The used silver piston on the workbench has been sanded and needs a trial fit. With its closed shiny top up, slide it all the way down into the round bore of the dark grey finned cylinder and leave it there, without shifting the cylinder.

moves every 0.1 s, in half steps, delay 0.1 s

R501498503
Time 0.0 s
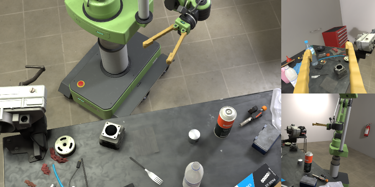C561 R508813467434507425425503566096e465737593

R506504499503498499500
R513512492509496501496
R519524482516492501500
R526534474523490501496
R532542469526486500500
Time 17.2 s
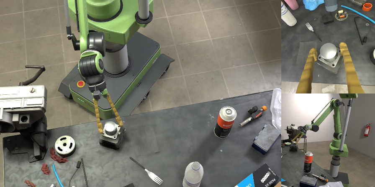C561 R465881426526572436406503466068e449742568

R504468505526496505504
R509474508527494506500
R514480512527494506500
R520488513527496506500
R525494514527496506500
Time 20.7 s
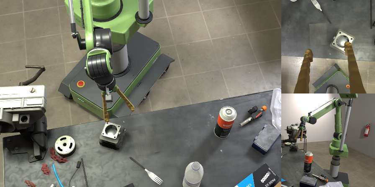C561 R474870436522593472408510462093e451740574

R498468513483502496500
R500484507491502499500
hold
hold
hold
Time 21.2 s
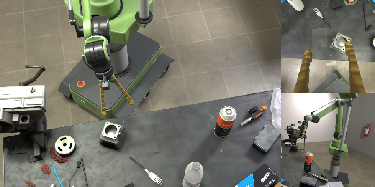C561 R473864438523590462408508463096e450737586

hold
hold
hold
hold
hold
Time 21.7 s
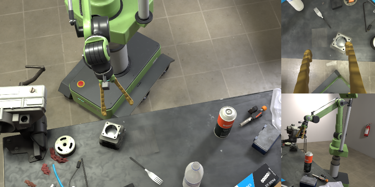C561 R473864438523590462408508463096e450737586

hold
hold
hold
hold
hold
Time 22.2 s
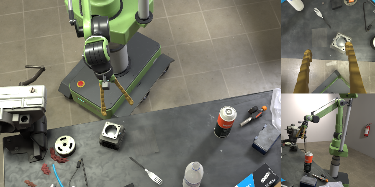C561 R473864438523590462408508463096e450737586

done
